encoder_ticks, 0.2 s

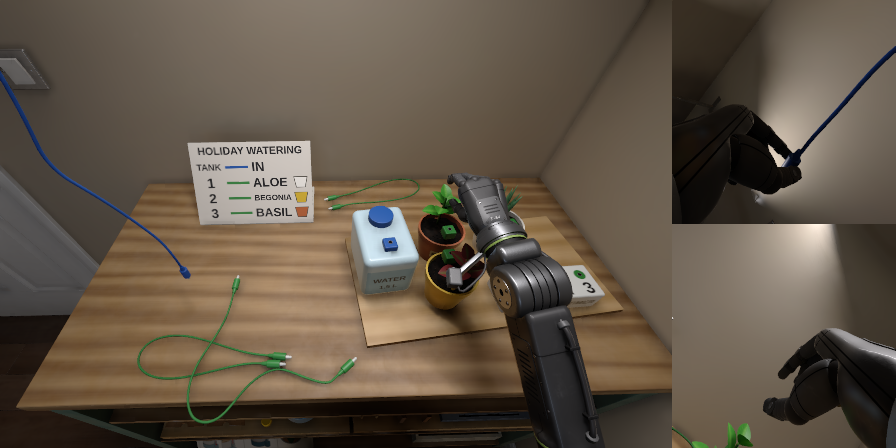R joints -2 18 0 133 11 -34 1, 528 -212 251, 85 4 -53, 51 20 84, 15, tips 12 20 105, 13 58 105, 5 37 62, -8 34 56, -18 33 50. L joints 29 141 -7 117 58 7 -7, 466 325 663, 95 31 9, -31 95 0, 3, tips 13 -28 104, 13 -51 106, 5 -37 57, -8 -34 50, -18 -34 45. Torso joints 798. Base. Head -1 48. Camera 131 -1 607, 67 -1 -74, -2 -100 0
2031,2249,2049,3556,2176,1656,2054,15,12,20,105,13,58,105,5,37,62,-8,34,56,-18,33,50,2379,3657,1972,3381,2702,2130,1971,3,13,-28,104,13,-51,106,5,-37,57,-8,-34,50,-18,-34,45,798,0,0,2048,2036,2588

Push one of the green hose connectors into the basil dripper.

2031,2249,2049,3556,2176,1656,2054,14,12,20,105,12,58,105,5,37,62,-8,34,56,-17,33,50,2484,3611,1863,3441,2661,2057,1935,0,14,-39,101,15,-40,103,5,-37,55,-8,-36,49,-18,-34,44,798,0,0,2048,2036,2589
